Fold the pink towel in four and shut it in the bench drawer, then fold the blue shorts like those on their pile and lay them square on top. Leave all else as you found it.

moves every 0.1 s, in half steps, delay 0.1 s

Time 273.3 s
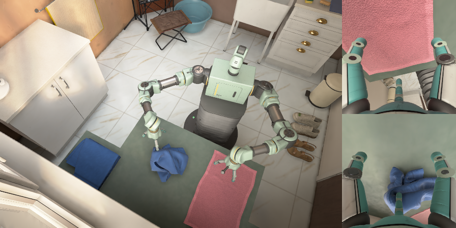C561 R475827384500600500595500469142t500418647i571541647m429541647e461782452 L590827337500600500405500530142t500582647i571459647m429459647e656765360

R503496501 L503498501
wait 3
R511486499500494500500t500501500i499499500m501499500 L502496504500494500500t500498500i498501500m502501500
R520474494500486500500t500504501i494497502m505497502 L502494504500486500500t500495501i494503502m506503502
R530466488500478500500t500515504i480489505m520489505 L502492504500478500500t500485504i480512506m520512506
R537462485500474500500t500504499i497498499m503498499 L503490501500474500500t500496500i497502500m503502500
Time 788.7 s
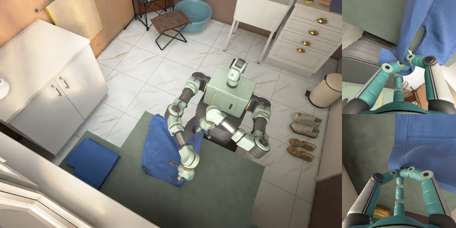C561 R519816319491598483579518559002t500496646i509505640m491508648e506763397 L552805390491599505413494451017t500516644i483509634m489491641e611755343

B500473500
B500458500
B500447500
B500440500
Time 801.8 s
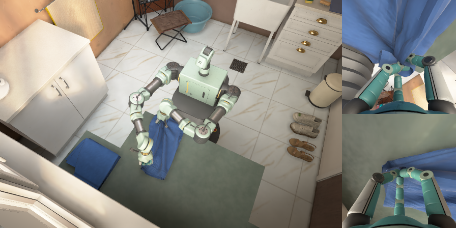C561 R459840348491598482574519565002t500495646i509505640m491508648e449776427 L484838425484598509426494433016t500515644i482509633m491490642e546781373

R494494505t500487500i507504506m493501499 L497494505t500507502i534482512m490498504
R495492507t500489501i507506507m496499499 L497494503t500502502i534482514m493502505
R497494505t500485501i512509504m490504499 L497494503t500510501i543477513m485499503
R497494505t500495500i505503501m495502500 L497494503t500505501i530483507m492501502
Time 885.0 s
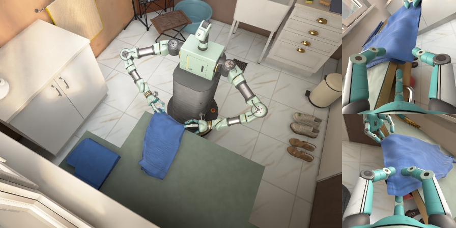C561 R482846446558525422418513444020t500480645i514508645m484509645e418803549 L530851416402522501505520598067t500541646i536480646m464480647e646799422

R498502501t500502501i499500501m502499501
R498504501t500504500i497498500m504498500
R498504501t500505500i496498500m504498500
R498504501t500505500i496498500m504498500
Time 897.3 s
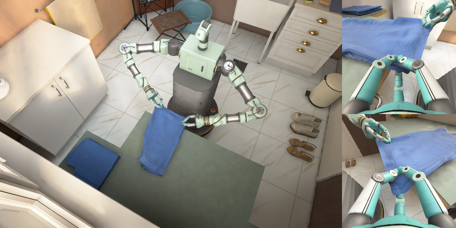C561 R482841455558528424423550460000t500495647i508499647m493508648e416793555 L525844423404528507492450586001t500502647i504494648m487492646e649809426

R498454494528508472500 L500464497541492493500
R498450494530508470500 L499460498542492491500
R496446493530508470500 L499456498542492491500
R496444493532510469500e511420476 L500452497542492491500
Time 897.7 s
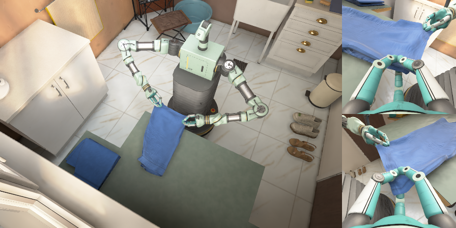C561 R481834454560531426431567472000t500495647i508499647m494509648e416782551 L525838423405530510486433573001t500502647i504494648m487491646e648803425

R495442491532510469500e513424481 L500450497542490491500
R498438491532510469500e516426485 L500448497542490489500
R497436490533510471500e517428486 L500442497542490489500
R498432491533510471500e516434495 L500438497542490489500
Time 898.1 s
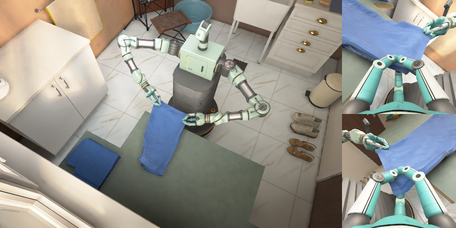C561 R480824452562533429444583490000t500495647i508499647m494509648e419767548 L525830422406533513478417551001t500502647i504494648m487491646e648793423

R497428490531512472500e516444500 L502434499541490490500
R498424491531512472500e517446502 L502430499538490490500
R497420490530512473500e518446503 L503426497538490490500
R500418490530510473500e520446502 L503422497538490490500
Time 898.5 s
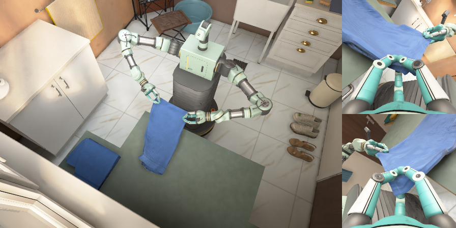C561 R480813450563536431458590508000t500495647i508499647m495509648e422757549 L525819421408535515470409530001t500502647i504494648m487491646e648784423

R501416492528510474500e523446502 L506420498536490491500
R504412492527510476500e524446504 L506416498534490491500
R504410492525510477500e524446504 L507414499531492490500
R505410493525510480500e525448503 L508412501528492490500
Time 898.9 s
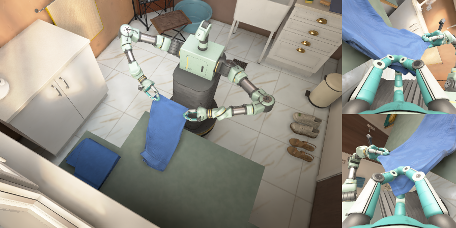C561 R480799448564538433471593524000t500495647i508499647m495510648e425749550 L525807420409537517464407510001t500502647i504494648m488491646e648776424

R503412495522508482500e527450504 L508414501525492493500
R506418498519508485500e527454504 L510420502521494494500
R507424499516506487500e525458503 L510426502519494495500
R507434499512506490500e521466501 L508436504515496496500
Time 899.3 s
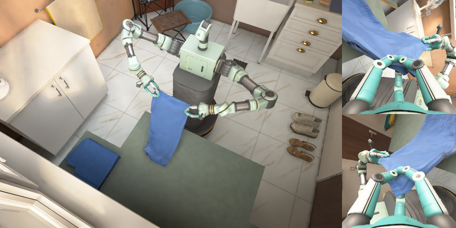C561 R481788447565539435479592534000t500495647i508498647m496510648e429742551 L527796420410538518461408498001t500502647i504494648m488491646e649770425

R507446499509504492500 L508446504512496496500
R504464502 L505464503
R504480502
hold
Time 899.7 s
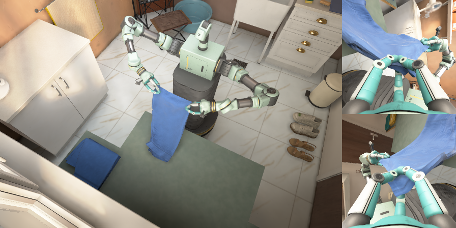C561 R482780447565540436484591539000t500495647i508498647m496510648e432737552 L528788421410539519459409492001t500502647i504494648m488491646e649765427

L500496503501500502500
hold
hold
hold
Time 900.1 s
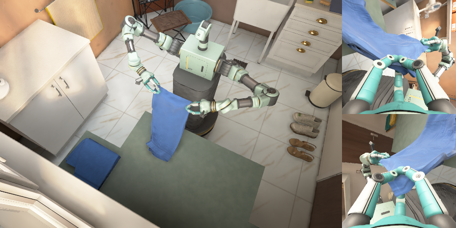C561 R482780447565540435484591539000t500495647i508498647m496510648e432736552 L528787421410539519459409491001t500502647i504494648m488491646e649765427

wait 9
R507494505503502497500 L508494504502500499500
R513492507505502496500 L516492507506498498500
R523488509508504494500 L524488511510496497500
R529486510511504491500 L531486513512496496500
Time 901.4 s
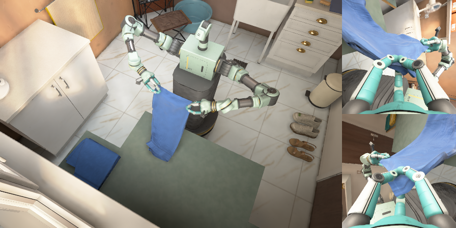C561 R483779447565540436486590541000t500495647i508498647m496510648e433735552 L529787421410539520458410488001t500502647i504494648m488491646e651765428

R533484512512504490500 L535484515515494496500
R536484512514504489500 L538484515516494495500
R536484512514506489500 L537484517516494495500
R533486512512506490500e512486496 L537484517516496495500
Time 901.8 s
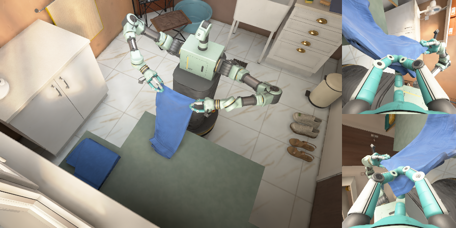C561 R488777449566540437491588547000t500495647i508498647m496510648e435733552 L534785423410539520457412481001t500502647i505494648m488491646e654766430

R527486511511506491500 L533486515513496494500
R523488509509504492500 L526488513512498496500
R516492507 L518492509507498496500
R509494505
